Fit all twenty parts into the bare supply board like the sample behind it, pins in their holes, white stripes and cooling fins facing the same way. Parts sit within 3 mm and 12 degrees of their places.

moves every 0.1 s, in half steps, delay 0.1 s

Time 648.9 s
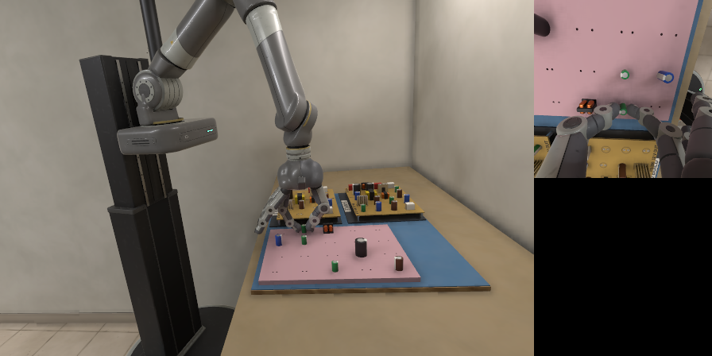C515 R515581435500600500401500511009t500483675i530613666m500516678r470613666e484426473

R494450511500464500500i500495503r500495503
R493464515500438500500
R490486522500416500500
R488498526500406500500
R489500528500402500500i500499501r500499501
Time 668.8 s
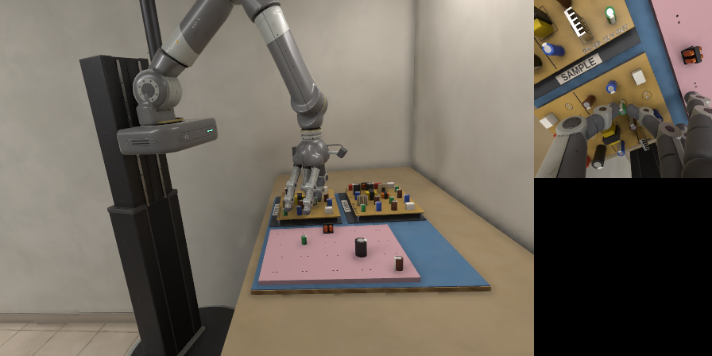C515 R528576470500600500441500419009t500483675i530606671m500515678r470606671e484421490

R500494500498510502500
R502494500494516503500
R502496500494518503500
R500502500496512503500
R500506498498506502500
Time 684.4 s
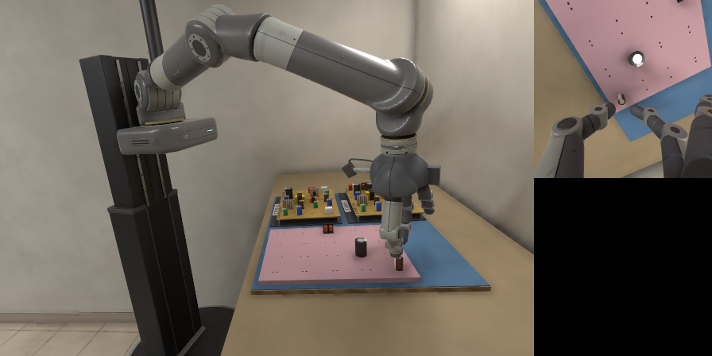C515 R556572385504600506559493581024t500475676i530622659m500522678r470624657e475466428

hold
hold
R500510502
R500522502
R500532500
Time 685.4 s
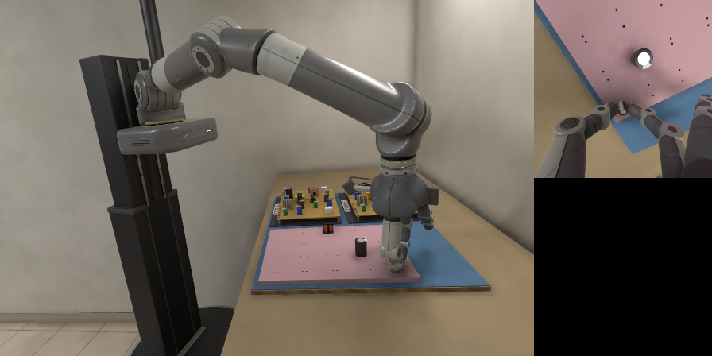C515 R556581385504600506559493581015t500480676i530621660m500518678r470624657e476472428

Rt500504499i500499501m500494498r500494505
Ri500496503r500493506
Rt500504499i500495504m500494498r500492506
Ri500496503r500492506
Ri500494504r500492506
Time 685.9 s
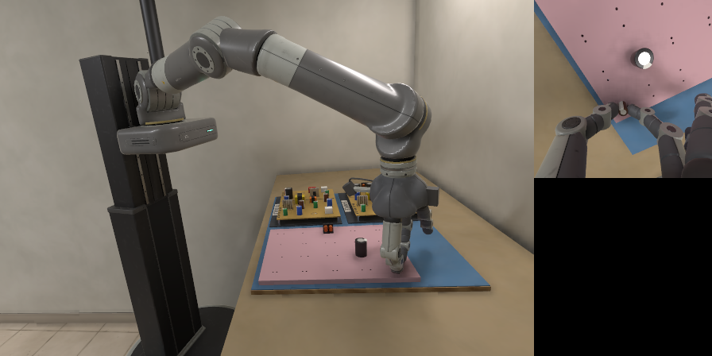C515 R556581385504600506559493581012t500481676i530617663m500517678r470617663e476472428

R500490500r500493505
R500476502i500494504r500493505
R499454506500506500500i500494504
R494440513500516500500
R485456531500538500500
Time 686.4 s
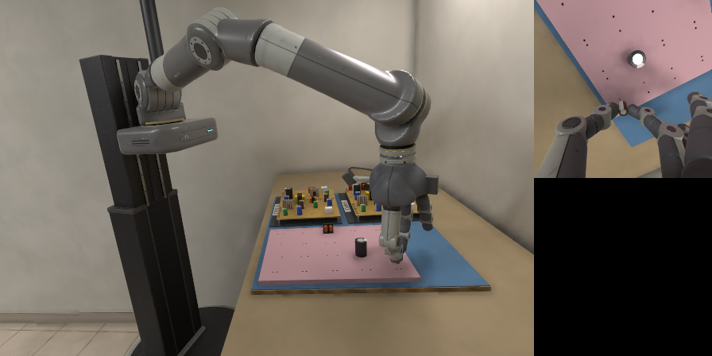C515 R556575386505600505562493578012t500481676i530609669m500517678r470607670e475468428

R478480550500562500500
R473494566502578502500e501414542
R470498572502586502500i500498501e525408575
R468498574500590500500e539414597
R468498574500592500500e535428596
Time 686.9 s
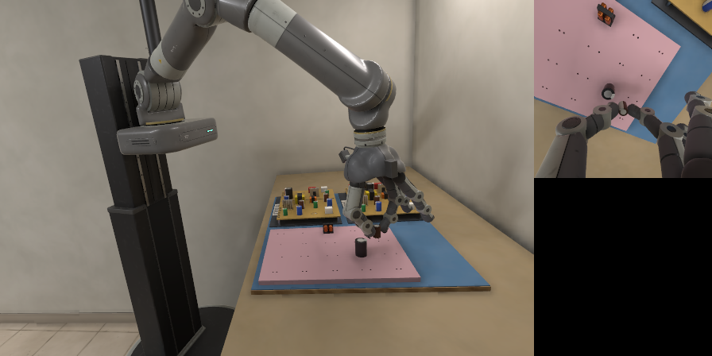C515 R549570402507600502597493524012t500481676i530606671m500517678r470606671e474445438

R468498572500592502500
R468498572500590502500
R468500576500590502500
R469500578500592500500
R469500578500594500500
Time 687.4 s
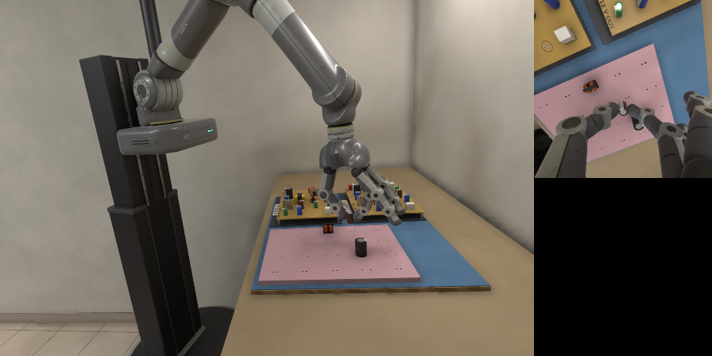C515 R540570422506600495580493440012t500481676i530605671m500517678r470606671e481429461

R467500581502598502500
R467500581502600502500
R467500581500600502500
R467500581500598502500
R469500578500594502500
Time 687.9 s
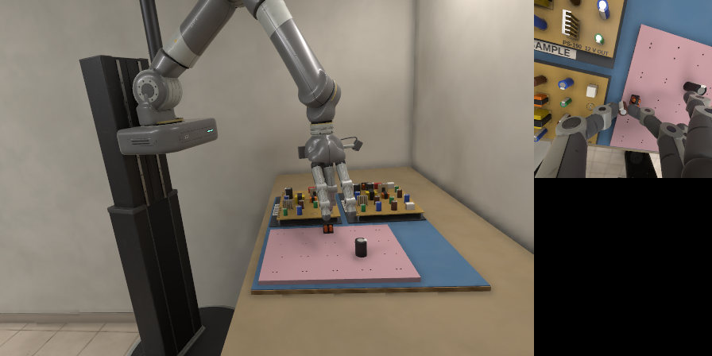C515 R531570444500600493498493400012t500481676i530605671m500517678r470606671e486423486

R471500568500584502500
R479502552500564500500
R487508533500540500500
R494520513500518502500
R498528502
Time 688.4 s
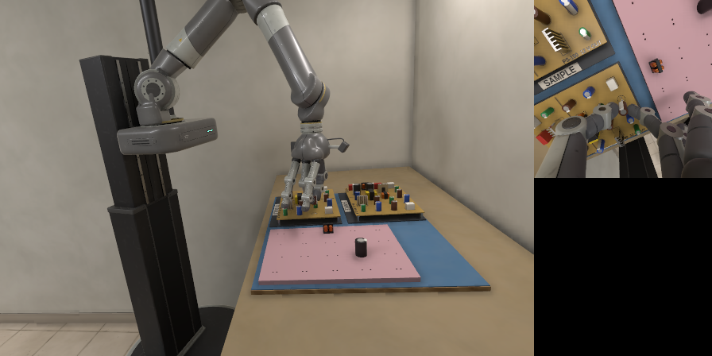C515 R525571459496600494442493419012t500481676i530605671m500517678r470606671e487422504

R500524500
R500514500
hold
hold
R500500500
hold
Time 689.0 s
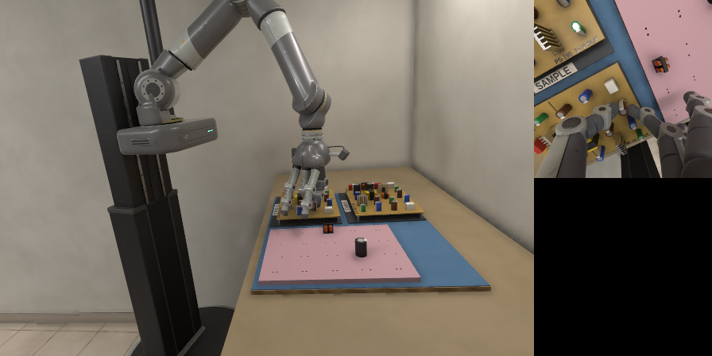C515 R525576459495600494441493419012t500481676i530605671m500517678r470606671e489426503

hold
R500502500
R500506500
R500508500
R500508500
hold
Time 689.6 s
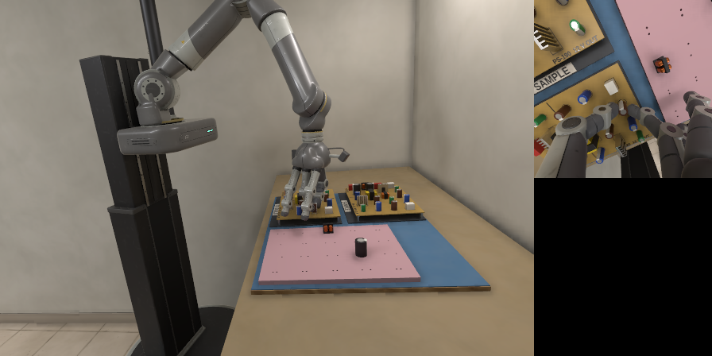C515 R525577459495600494441493419012t500481676i530605671m500517678r470606671e490426503

hold
hold
R498500500
hold
R500500500
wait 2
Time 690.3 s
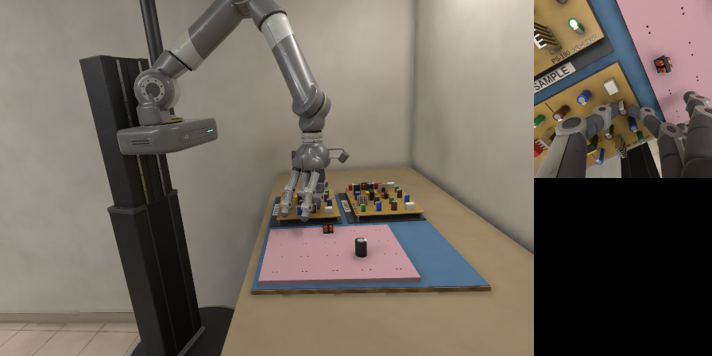C515 R525577459496600495441493419012t500481676i530605671m500517678r470606671e490427503

R500504500
R500506500t500503499m500495499
R500504500t500501500m500498500
R500502500t500499500m500501500
Rt500498500m500502500
